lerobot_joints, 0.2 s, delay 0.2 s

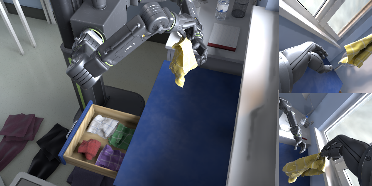R joints 135 57 -94 84 130 -73 -21, 494 -222 609, 22 22 -95, 51 80 31, 0, tips 14 37 105, 18 47 106, 4 42 107, -11 38 102, -23 40 92. L joints 88 37 -97 102 31 7 142, 522 -72 374, -30 -95 -8, -95 31 0, 32, tips 13 -17 104, 18 -61 105, 3 -62 105, -10 -62 102, -23 -63 92. Torso joints 566. Base. Camera 606 -992 1217, -23 60 -77, 95 32 -3
{"right_j1.pos": 134.9, "right_j2.pos": 57.0, "right_j3.pos": -93.5, "right_j4.pos": 84.3, "right_j5.pos": 130.2, "right_j6.pos": -72.6, "right_j7.pos": -20.8, "right_grip.pos": 0, "right_thumb_x.pos": 13.8, "right_thumb_y.pos": 36.7, "right_thumb_z.pos": 105.4, "right_index_x.pos": 17.8, "right_index_y.pos": 47.3, "right_index_z.pos": 105.7, "right_middle_x.pos": 3.5, "right_middle_y.pos": 41.8, "right_middle_z.pos": 106.9, "right_ring_x.pos": -10.8, "right_ring_y.pos": 37.7, "right_ring_z.pos": 101.8, "right_little_x.pos": -23.2, "right_little_y.pos": 40.2, "right_little_z.pos": 91.6, "left_j1.pos": 87.6, "left_j2.pos": 37.3, "left_j3.pos": -97.2, "left_j4.pos": 101.5, "left_j5.pos": 31.2, "left_j6.pos": 7.4, "left_j7.pos": 141.6, "left_grip.pos": 39, "left_thumb_x.pos": 12.7, "left_thumb_y.pos": -17.3, "left_thumb_z.pos": 104.2, "left_index_x.pos": 17.7, "left_index_y.pos": -61.2, "left_index_z.pos": 105.4, "left_middle_x.pos": 3.1, "left_middle_y.pos": -61.8, "left_middle_z.pos": 105.0, "left_ring_x.pos": -10.2, "left_ring_y.pos": -62.2, "left_ring_z.pos": 101.8, "left_little_x.pos": -23.0, "left_little_y.pos": -63.0, "left_little_z.pos": 92.1, "t1.pos": 566.2, "forward.pos": 0.0, "left.pos": 0.0, "turn_left.pos": 0.0}

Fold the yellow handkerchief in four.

{"right_j1.pos": 129.3, "right_j2.pos": 54.2, "right_j3.pos": -87.7, "right_j4.pos": 77.8, "right_j5.pos": 139.4, "right_j6.pos": -78.8, "right_j7.pos": -36.7, "right_grip.pos": 0, "right_thumb_x.pos": 15.3, "right_thumb_y.pos": 61.3, "right_thumb_z.pos": 94.8, "right_index_x.pos": 16.9, "right_index_y.pos": 34.5, "right_index_z.pos": 100.4, "right_middle_x.pos": 4.1, "right_middle_y.pos": 32.9, "right_middle_z.pos": 102.2, "right_ring_x.pos": -10.8, "right_ring_y.pos": 37.7, "right_ring_z.pos": 101.8, "right_little_x.pos": -22.7, "right_little_y.pos": 40.4, "right_little_z.pos": 91.2, "left_j1.pos": 87.6, "left_j2.pos": 37.3, "left_j3.pos": -97.1, "left_j4.pos": 101.5, "left_j5.pos": 31.2, "left_j6.pos": 7.5, "left_j7.pos": 141.6, "left_grip.pos": 39, "left_thumb_x.pos": 12.8, "left_thumb_y.pos": -17.1, "left_thumb_z.pos": 104.2, "left_index_x.pos": 17.7, "left_index_y.pos": -61.3, "left_index_z.pos": 105.4, "left_middle_x.pos": 3.2, "left_middle_y.pos": -61.8, "left_middle_z.pos": 104.9, "left_ring_x.pos": -10.2, "left_ring_y.pos": -62.2, "left_ring_z.pos": 101.8, "left_little_x.pos": -22.9, "left_little_y.pos": -62.3, "left_little_z.pos": 92.1, "t1.pos": 566.2, "forward.pos": -0.2, "left.pos": -0.1, "turn_left.pos": 0.0}
